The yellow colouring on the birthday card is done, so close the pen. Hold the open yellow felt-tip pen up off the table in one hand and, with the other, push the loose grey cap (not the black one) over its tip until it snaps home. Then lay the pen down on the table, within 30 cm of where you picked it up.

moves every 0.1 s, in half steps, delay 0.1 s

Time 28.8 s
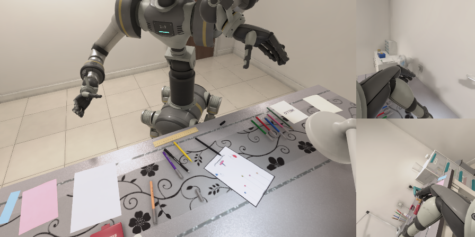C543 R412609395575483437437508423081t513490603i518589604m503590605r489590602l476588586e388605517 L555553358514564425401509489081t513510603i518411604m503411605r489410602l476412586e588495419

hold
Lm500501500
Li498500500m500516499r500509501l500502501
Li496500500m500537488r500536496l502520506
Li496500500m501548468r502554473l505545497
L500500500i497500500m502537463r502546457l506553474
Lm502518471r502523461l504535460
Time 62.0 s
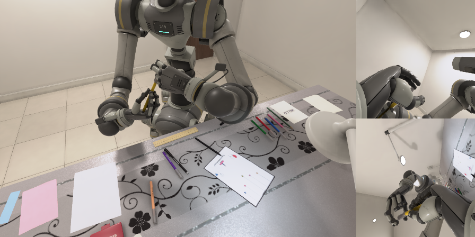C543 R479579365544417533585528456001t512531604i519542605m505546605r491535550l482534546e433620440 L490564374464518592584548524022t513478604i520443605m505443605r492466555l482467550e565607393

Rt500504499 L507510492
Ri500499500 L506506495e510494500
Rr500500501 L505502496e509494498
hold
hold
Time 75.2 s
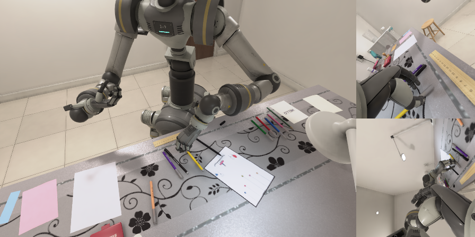C543 R440588391545417533585529456027t513520604i520559605m505559605r492533556l482533550e412625467 L506641365503600502586496550023t513478604i520442606m506443606r491466555l482466549e594602412

L500422500
L500430500
L500446500
L500462500
L500478500
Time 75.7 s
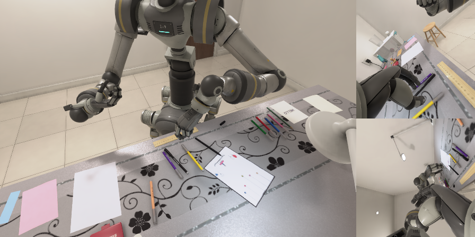C543 R440588392545417533585529456027t513520604i520559605m505559605r492533556l482533550e412625467 L506624365503600501586496550023t513478604i520443605m506443606r491467556l482467550e594597407

L500490500
hold
hold
hold
hold
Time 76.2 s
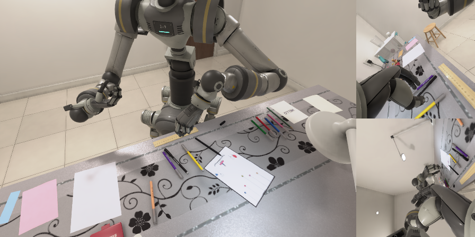C543 R440588391545417533585529456027t513520604i520559605m505559605r492533556l482533550e412625467 L506621365503600502586496550023t513478604i520443605m506443606r491467556l482467550e594596406

hold
hold
hold
hold
hold
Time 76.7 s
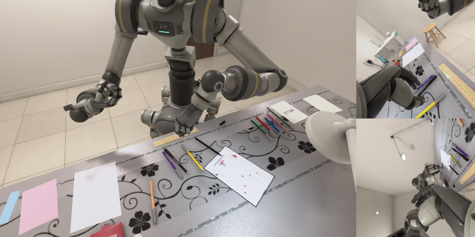C543 R440588391545417533585529456027t513520604i520559605m505559605r492533556l482533550e412625467 L506621365503600502586496550023t513478604i520443605m506443606r491467556l482467550e594596406

done
